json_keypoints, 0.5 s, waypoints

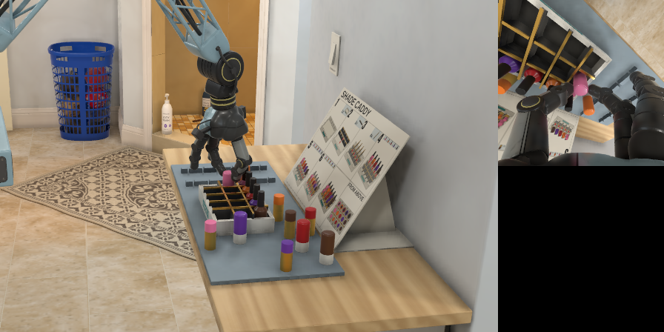R 684 -19 93, 14 12 -98, -41 91 5, 24, tips 0 -25 176, 30 94 176, 0 22 178, -30 95 176. Camera 105 -1649 738, 34 88 -34, 94 -35 4
{"arm": {"points": [667.7, -33.7, 210.7, 693.5, -39.3, 91.6, 675.4, 0.5, 93.8], "thumb": [0.0, -24.9, 175.6], "index": [30.3, 94.2, 176.2], "middle": [0.0, 22.1, 177.8], "ring": [-30.3, 94.5, 176.3]}}

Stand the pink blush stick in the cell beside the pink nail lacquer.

{"arm": {"points": [667.8, -33.8, 210.6, 695.4, -43.3, 91.2, 673.6, 4.4, 94.0], "thumb": [0.0, -29.9, 175.7], "index": [30.3, 94.4, 176.7], "middle": [0.0, 27.2, 177.9], "ring": [-30.3, 94.1, 176.5]}}
